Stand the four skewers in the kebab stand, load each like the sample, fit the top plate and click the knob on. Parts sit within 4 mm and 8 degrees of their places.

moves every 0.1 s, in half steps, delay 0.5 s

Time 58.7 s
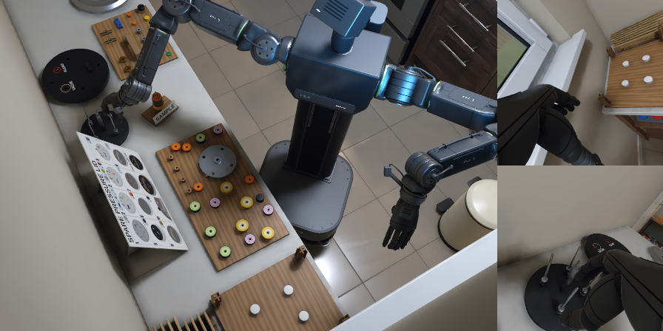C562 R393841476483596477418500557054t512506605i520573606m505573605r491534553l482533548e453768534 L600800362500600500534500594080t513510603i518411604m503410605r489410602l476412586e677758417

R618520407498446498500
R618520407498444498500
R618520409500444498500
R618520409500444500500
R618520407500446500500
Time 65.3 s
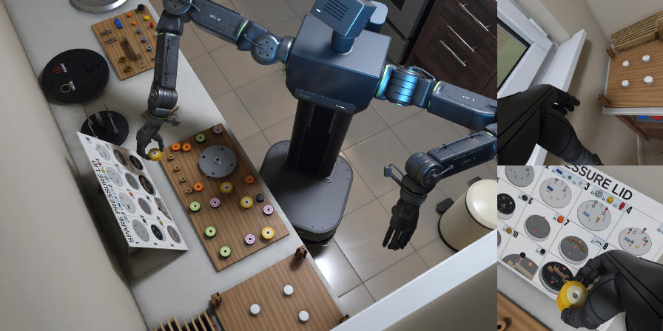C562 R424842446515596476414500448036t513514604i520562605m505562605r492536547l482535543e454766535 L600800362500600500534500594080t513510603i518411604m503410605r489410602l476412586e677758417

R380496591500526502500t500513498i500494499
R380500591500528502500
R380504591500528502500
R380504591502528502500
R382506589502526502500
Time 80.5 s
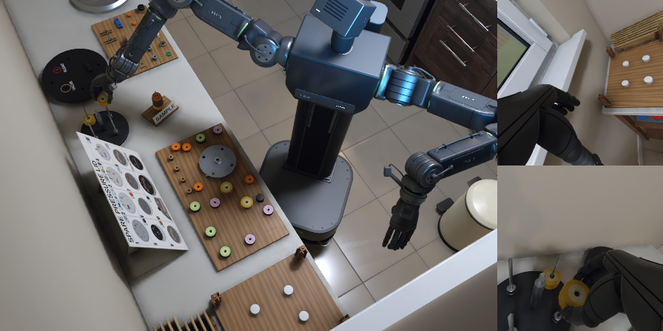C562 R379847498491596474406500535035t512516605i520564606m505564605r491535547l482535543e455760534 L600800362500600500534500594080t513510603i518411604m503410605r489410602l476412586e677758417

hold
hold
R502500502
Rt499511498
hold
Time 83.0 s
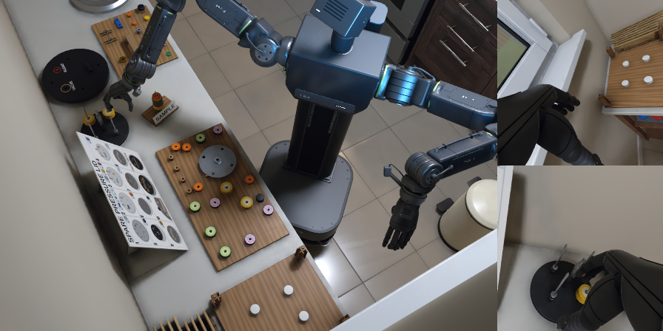C562 R401841483499598479400500501057t513505605i520574606m505574605r492533555l482533550e461752539 L600800362500600500534500594080t513510603i518411604m503410605r489410602l476412586e677758417

R619524421506444502500
R619524421506444504500
R619524421506444504500
R619526421506446504500
R619524421506446506500
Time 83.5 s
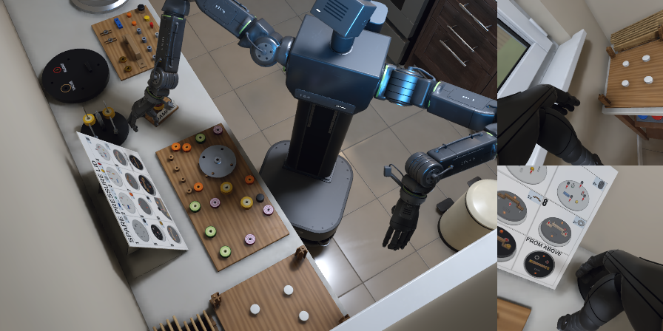C562 R423846468505599485406500466057t513505605i520574606m505574605r492533555l482533550e459755538 L600800361500600500534500594080t513510603i518411604m503410605r489410602l476412586e677758417

R621524423506446506500
R621524423504446506500
R619524423504446506500
R619524423504446506500
R619524421502446506500
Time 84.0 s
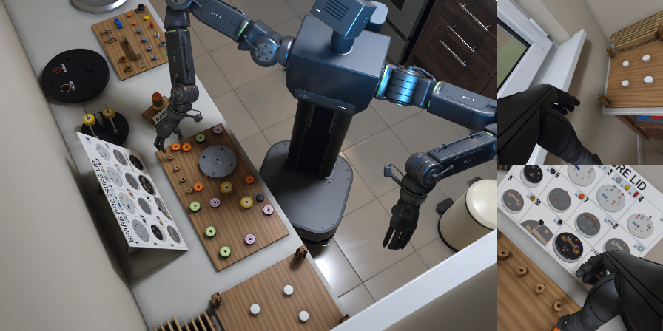C562 R445851453507599492424500435057t513505605i520574606m505574605r492533555l482533550e453763533 L600800361500600500534500594080t513510603i518411604m503410605r489410602l476412586e677758417

R619524421503446508500
R615532426503448508500
R607540432501452508500
R583546448500462504500
R556546468500476502500
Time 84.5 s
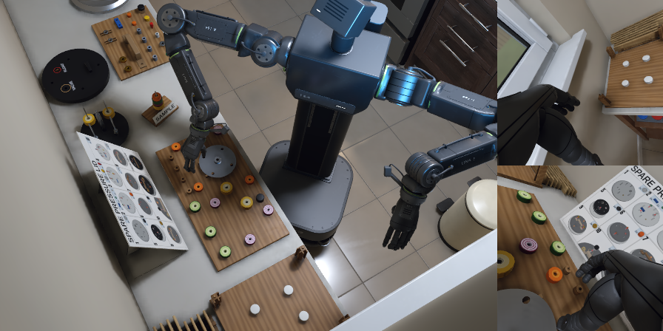C562 R468856438504600498452501412057t513505605i520574606m505574605r492533555l482533550e447781522 L600800361500600500534500594080t513510603i518411604m503410605r489410602l476412586e677758417

R529536484
hold
hold
hold
hold
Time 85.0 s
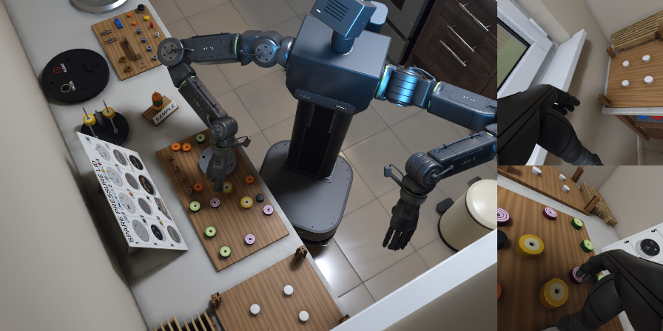C562 R486864426500600500479500402057t513505605i520574606m505574605r492533555l482533550e447801508 L601800361500600500534500594080t513510603i518411604m503410605r489410602l476412586e677758417

hold
hold
hold
R498500502
hold
hold
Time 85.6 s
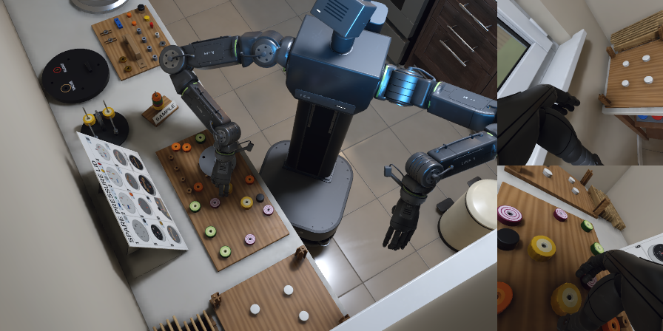C562 R488867425500600500481500402057t513505605i520574606m505574605r492533555l482533550e448803507 L601800361500600500534500594080t513510603i518411604m503410605r489410602l476412586e677758417

hold
R500514502t500501500i500498500m500497500
R502526502498498502500t500507500i500492500m500492500
R502528502t500511500i500489500m500488500
R502520500t500510500i500490500m500495500
R502510500500500500500t500503500m500495500
Rt500499500i500499500m500499500
R500502502t500504499i499497499m500497499
Rt501510498i499496499m500496499r500500498l500500498
Rt501513498i499495499m500495499l501500498
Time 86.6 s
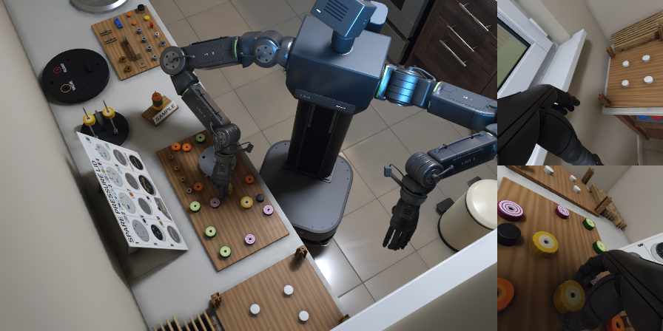C562 R488870425500600500482500402040t513512605i520565606m505565605r492533555l482533550e449805507 L601800361500600500534500594080t513510603i518411604m503410605r489410602l476412586e677758417

R500494502t501509498m500496499r500500497
R498482502t500506499i500496499m500497499l501500498
R490464505500502500500r500500498
R463446517500508500500r500500498l500500498
R434434531500514500500i499497500r500500498l500500498
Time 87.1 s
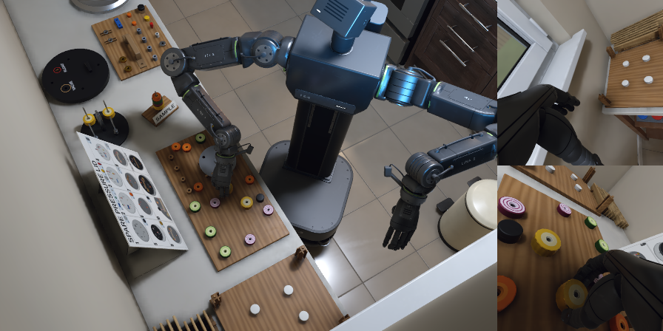C562 R488871425500600500482500402035t513514604i520563605m505562605r492533554l482533549e449806507 L601800361500600500534500594080t513510603i518411604m503410605r489410602l476412586e677758417

R403432543500522500500
R383438552500526500500r500501498l500500498
R370444555500528500500
R366446558500528500500
R364446558500528500500
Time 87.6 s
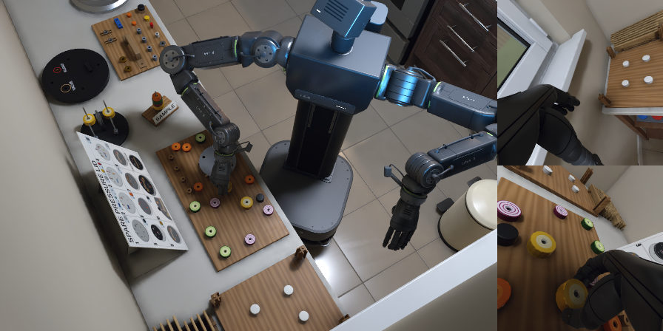C562 R485866426500600500480500402035t512514604i520562605m505562605r492533551l482533546e447800510 L601800361500600500534500594080t513510603i518411604m503410605r489410602l476412586e677758417

R364446558498530500500r500501499l500501499e526406556
R364448558498530502500
R364448558500530502500t501509499i500495499m500496499
R364448560500530500500t501507499i500496499m500497499r500501499l500501500
R362448560500530500500t501509499i500495499
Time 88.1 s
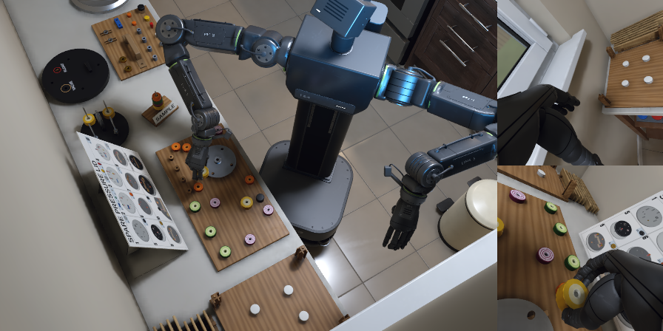C562 R462855435500600500464500407036t512514604i520563605m505562605r492534549l482533544e448777523 L600800362500600500534500594080t513510603i518411604m503410605r489410602l476412586e677758417

R362448558500530500500t501510499m500496499
R364446558500528502500
R364448558500528502500t501512498i499493499m500494499
R364450558500530502500l500500499
R362458560500530502500
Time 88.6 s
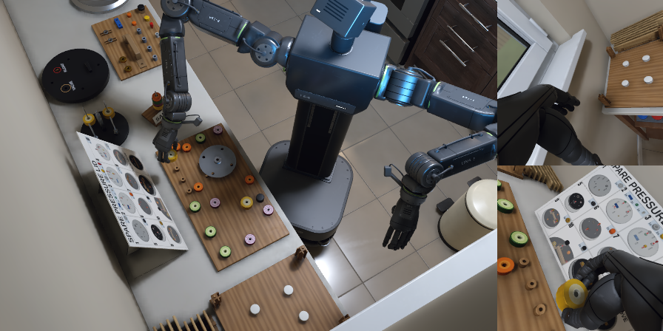C562 R436845446501600500447500415035t513514604i520562605m505562605r492535548l482535543e453762531 L600800362500600500534500594080t513510603i518411604m503410605r489410602l476412586e677759417

R360468560498530502500
R358482560498530502500
R358496560500532502500
R360510560500530500500
R368520558500530500500
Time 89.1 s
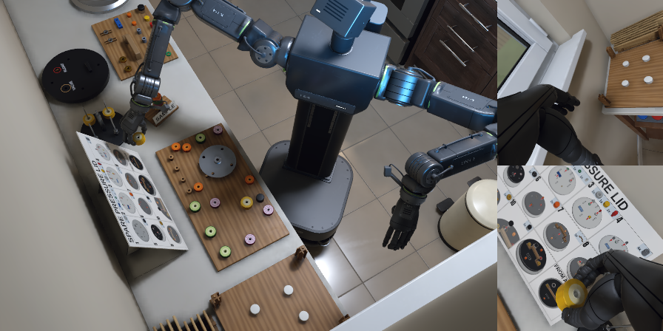C562 R409836457501600500431501427035t513515604i520562605m505562605r492536547l481535543e455755532 L600800361500600500534500594080t513510603i518411604m503410605r489410602l476412586e677759417

R393522548500524500500
R422520536500518502500
R456514523502512502500
hold
hold
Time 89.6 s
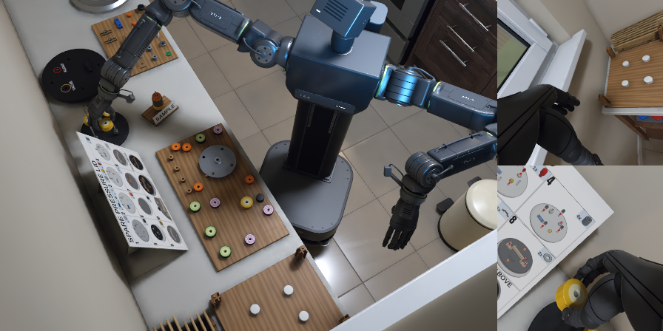C562 R382834468500600499418500442035t513515604i520562605m505562605r492536547l481535542e451765529 L600800362500600500534500594080t513510603i518411604m503410605r489410602l476412586e677759417

R500500502t500508499i500495499m500496499
hold
Rl501500501
R502500502
R502508502
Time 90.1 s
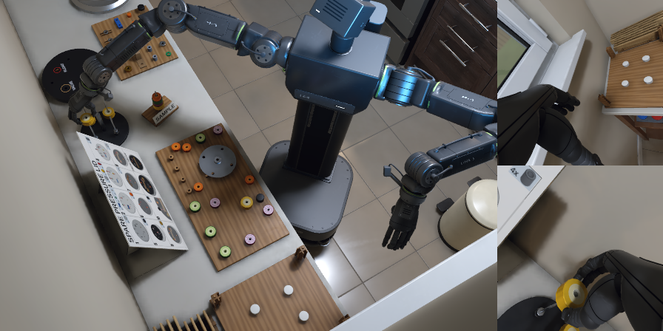C562 R369837473500600500413500451035t513515604i520562605m505562605r492536547l481535542e449772525 L600800362500600500534500594080t513510603i518411604m503410605r489410602l476412586e677759417

R502520500
R502532500
R502542500
R502556502
R504570502
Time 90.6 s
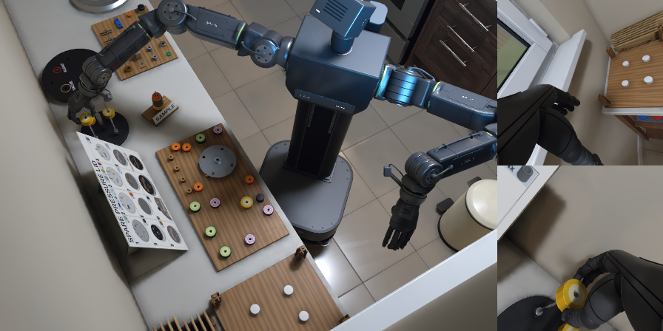C562 R369837473500600500413500451035t512514604i521562605m505562605r492536547l482535543e449772525 L600800362500600500534500594080t513510603i518411604m503410605r489410602l476412586e677759417

R504584500
R502588502
R502578502
R502558502
R502536502
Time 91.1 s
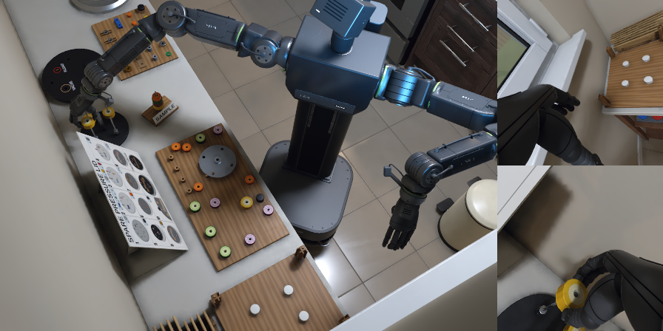C562 R369845473500600500413500451035t512514604i521562605m505562605r492536547l482535543e448776523 L600800362500600500534500594080t513510603i518411604m503410605r489410602l476412586e677759417

hold
Rt502509499i499496500
hold
hold
hold
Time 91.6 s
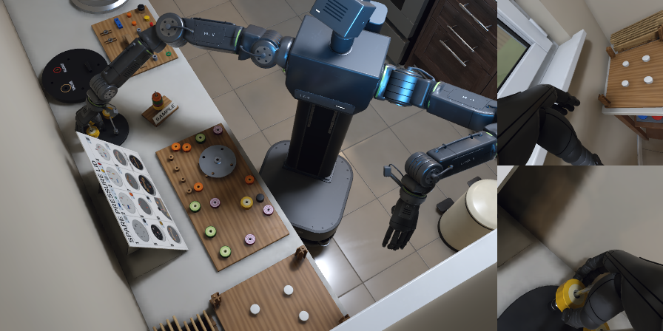C562 R369860473500600500413500451035t512514604i521562605m505562605r492536547l482535543e447784520 L600800361500600500534500594080t513510603i518411604m503410605r489410602l476412586e677759417

hold
R504496500
hold
R504494500
hold
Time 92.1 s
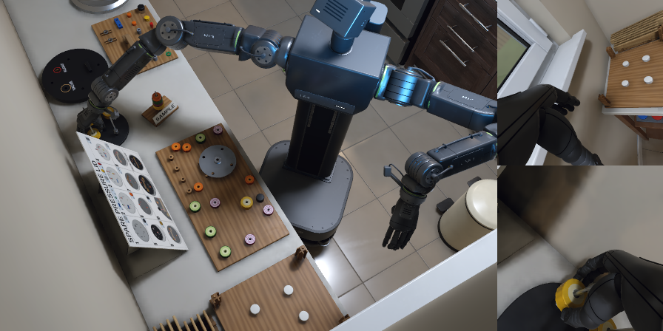C562 R369861473500600500413500451035t514514604i520562606m505562605r492536547l482535543e447785519 L600800362500600500534500594080t513510603i518411604m503410605r489410602l476412586e677759417

hold
hold
Rt499509499i499495499
hold
Rt500506499i499496499m500497499
Rt501502500i500499500m500499500
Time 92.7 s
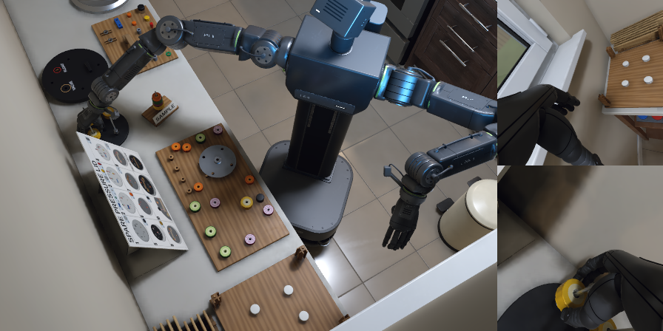C562 R369861473500600500413500451035t514514604i520562606m505562605r492536547l482535543e447784520 L600800362500600500534500594080t513510603i518411604m503410605r489410602l476412586e677759417

R502492502t501500500i500501500m500501500
R502478502t501499500i500502500m500502500
R506458500498498500500t501498500i500502500m500502500
R516424495500494500500t500498500i500503500m500503500
R527392490500490500500t500495500i500507500m500506500r500499501l500500501
